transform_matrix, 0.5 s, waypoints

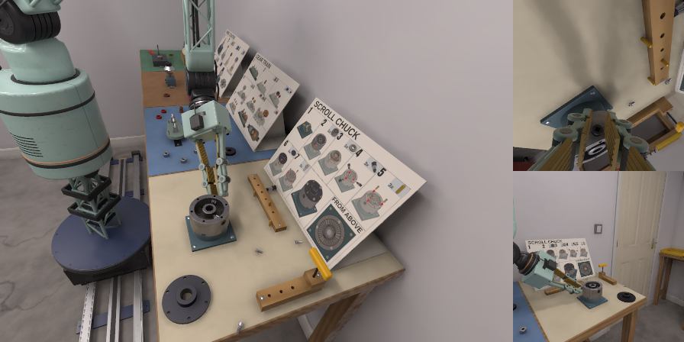R -164 -720 935, -66 -44 -61, 10 -85 51, 21. Base. Camera -640 -920 1419, 77 15 -62, 27 -96 9
matrix: 0.746 0.096 -0.659 -0.164 -0.278 -0.854 -0.440 -0.720 -0.605 0.511 -0.611 0.935; gripper: 0.021
base: 0.000 0.000 0.000

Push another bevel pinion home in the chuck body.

matrix: 0.743 0.089 -0.663 -0.156 -0.285 -0.855 -0.434 -0.720 -0.605 0.512 -0.610 0.934
